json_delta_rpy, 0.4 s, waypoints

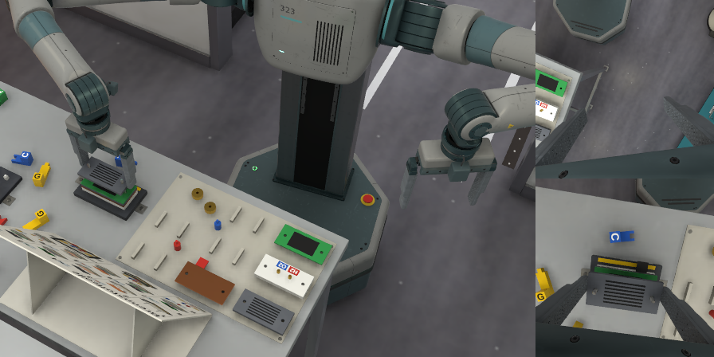R 504 -362 936, 0 0 -100, 17 99 0, 119. L 449 360 1092, 0 0 -100, -39 92 0, 128. Base. Camera 1326 264 2279, -56 -17 -81, -31 95 2

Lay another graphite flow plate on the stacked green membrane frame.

{"right": {"position": {"x": 0.0, "y": 0.3, "z": -12.1}, "grip": 0.89}, "left": {"position": {"x": 0.1, "y": -0.1, "z": 0.0}, "rotation": {"roll": -0.1, "pitch": 0.0, "yaw": 0.0}}}
